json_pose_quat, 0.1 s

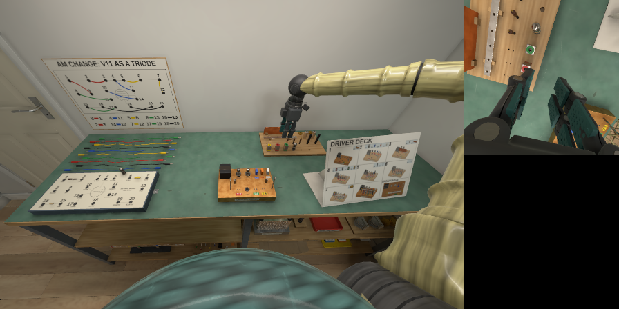R 728 -412 181, 0 0 -100, -99 16 0, 34. Base. Camera 130 -17 681, 69 -13 -71, -19 -98 0
{"arm": {"position": [0.728, -0.412, 0.181], "rotation": [0.001, 0.647, -0.762, -0.002], "gripper": 0.034}, "base": [0.000, 0.000, 0.000]}

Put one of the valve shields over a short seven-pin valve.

{"arm": {"position": [0.753, -0.458, 0.176], "rotation": [0.002, 0.647, -0.762, 0.002]}}
